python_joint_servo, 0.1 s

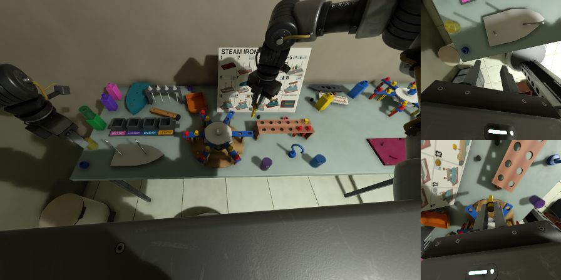R joints 110 24 -120 93 -68 17 30, 565 -224 997, -1 0 -100, -80 -60 0, 14. L joints 126 59 -126 126 -77 12 -56, 409 399 1033, 0 0 -100, -48 -87 0, 44. Torso joints 765. Base. Camera 120 -5 1447, 54 -4 -84, -7 -100 0
right.servo_j([1.912, 0.424, -2.088, 1.619, -1.187, 0.298, 0.521])
right.gripper.move(0.014)
left.servo_j([2.204, 1.037, -2.191, 2.206, -1.344, 0.208, -0.982])
left.gripper.move(0.044)
torso.move(0.765)
base.move(0.000, 0.000, 0.000)

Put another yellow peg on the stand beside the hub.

right.servo_j([1.904, 0.275, -2.072, 1.551, -1.171, 0.333, 0.399])
right.gripper.move(0.009)
left.servo_j([2.205, 1.037, -2.191, 2.206, -1.344, 0.209, -0.981])
